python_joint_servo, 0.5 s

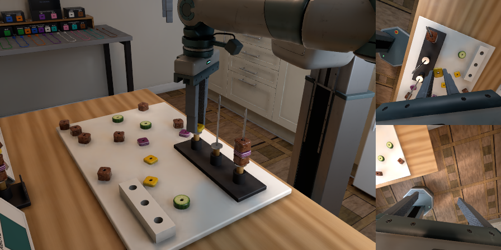R joints -18 128 24 123 -58 72 -130, 450 -369 293, 0 0 -100, -14 -99 0, 128. L joints 96 55 -94 114 -87 89 13, 551 297 153, 1 0 -100, 71 70 0, 30. Torso joints 723. Base. Camera 775 934 496, -27 -85 -46, -95 30 1
right.servo_j([-0.322, 2.238, 0.423, 2.145, -1.014, 1.260, -2.270])
right.gripper.move(0.128)
left.servo_j([1.680, 0.953, -1.643, 1.983, -1.512, 1.552, 0.234])
left.gripper.move(0.030)
torso.move(0.723)
base.move(0.000, 0.000, 0.000)

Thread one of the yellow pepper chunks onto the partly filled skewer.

right.servo_j([-0.323, 2.238, 0.423, 2.145, -1.015, 1.259, -2.269])
left.servo_j([1.823, 1.130, -1.557, 2.094, -1.352, 1.725, -0.234])
left.gripper.move(0.029)
